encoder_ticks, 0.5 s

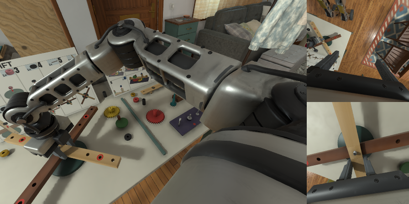R joints 95 6 -115 80 -80 67 38, 454 7 75, 0 0 -100, 54 -84 0, 31. L joints -4 143 20 67 139 -116 1, 340 406 546, 0 0 -100, 0 100 0, 110. Torso joints 424. Base. Head -45 44. Camera 98 -58 501, 51 -51 -69, -71 -71 0
3127,2120,738,2958,1136,2808,2475,31,2001,3674,2273,2812,3630,732,2059,110,424,0,0,2048,1537,2545

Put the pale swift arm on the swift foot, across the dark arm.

3113,2118,732,2950,1128,2799,2473,21,1998,3674,2273,2809,3630,732,2058,110,423,0,0,2048,1539,2545
